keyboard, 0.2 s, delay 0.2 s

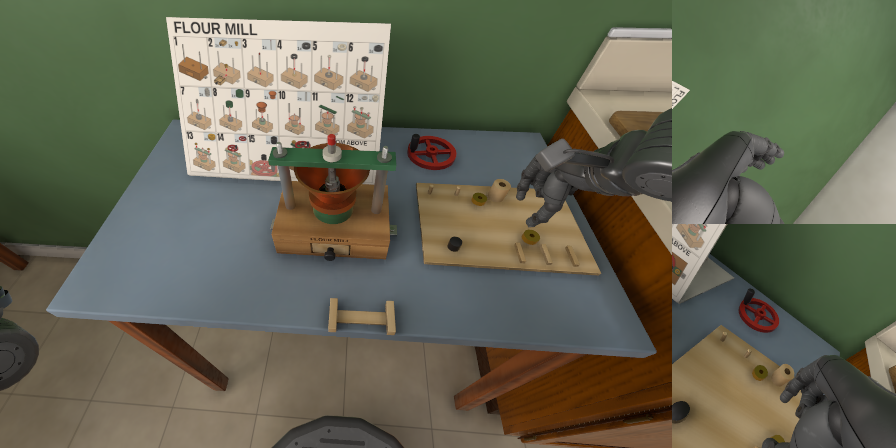R 311 393 343, -5 100 0, 7 0 100, 26, tips 15 18 124, 15 75 126, 6 43 74, -10 40 66, -21 39 60. L -424 169 203, 0 -100 0, 20 0 -98, 96, tips 15 11 123, 21 -104 125, 4 -105 125, -12 -105 122, -28 -103 103. Base. Head 4 45. Camera 1291, -1 79 62, 100 1 0

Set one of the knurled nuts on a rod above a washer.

R> d7 f16 s1 L> d1
